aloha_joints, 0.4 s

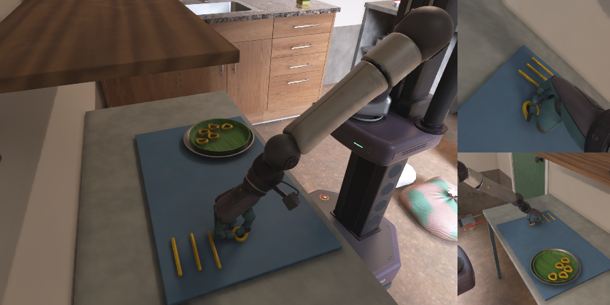R joints -50 52 -42 91 38 16 4, 634 185 10, 0 0 -100, 99 -12 0, 0, tips 17 35 107, 19 52 108, 6 43 74, -10 40 66, -21 39 60. Torso joints 553. Base. Camera 842 590 586, -36 -73 -59, -90 44 -1
[-0.871, 0.903, -0.725, 1.581, 0.657, 0.285, 0.067, 0.00, 0.017, 0.035, 0.107, 0.019, 0.052, 0.108, 0.006, 0.043, 0.074, -0.010, 0.040, 0.066, -0.021, 0.039, 0.060, 0.553, 0.000, 0.000, 0.000]

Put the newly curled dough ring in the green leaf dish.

[-0.863, 0.886, -0.716, 1.584, 0.649, 0.287, 0.046, 0.00, 0.017, 0.038, 0.106, 0.020, 0.049, 0.107, 0.006, 0.043, 0.071, -0.010, 0.040, 0.063, -0.021, 0.039, 0.058, 0.553, 0.000, 0.000, 0.000]
